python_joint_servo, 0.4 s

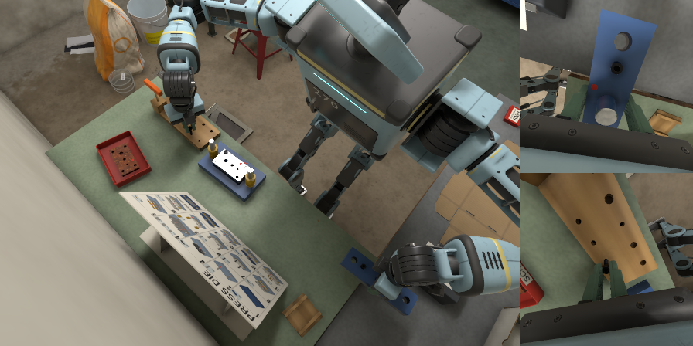R joints 93 70 -77 120 -100 87 -24, 413 -343 61, 0 -1 -100, -96 28 0, 12. L joints 128 84 -113 129 -95 81 -38, 360 387 85, 1 0 -100, 99 11 1, 56. Torso joints 425. Base. Camera 690 226 938, -34 -29 -89, -72 70 4
right.servo_j([1.622, 1.228, -1.352, 2.100, -1.754, 1.521, -0.424])
right.gripper.move(0.012)
left.servo_j([2.236, 1.468, -1.970, 2.253, -1.665, 1.418, -0.669])
left.gripper.move(0.056)
torso.move(0.425)
base.move(0.000, 0.000, 0.000)

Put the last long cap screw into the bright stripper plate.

right.servo_j([1.739, 1.212, -1.262, 2.130, -1.612, 1.675, -0.990])
right.gripper.move(0.009)
left.servo_j([2.250, 1.471, -1.957, 2.261, -1.649, 1.439, -0.667])
left.gripper.move(0.046)
